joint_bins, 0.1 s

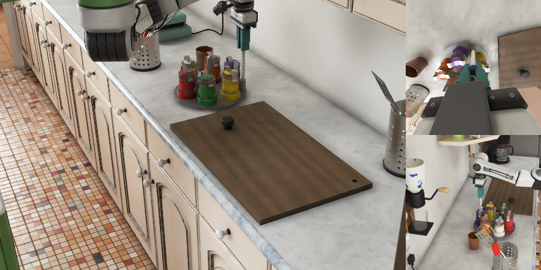R joints -62 80 70 67 -72 -104 1, 857 272 1079, 0 0 -100, -3 -100 0, 16. Torso joints 489. Base. Camera -71 -1427 1824, 36 79 -49, 90 -43 -3

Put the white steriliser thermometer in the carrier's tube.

128 125 129 128 130 130 128 33 128 128 128 128
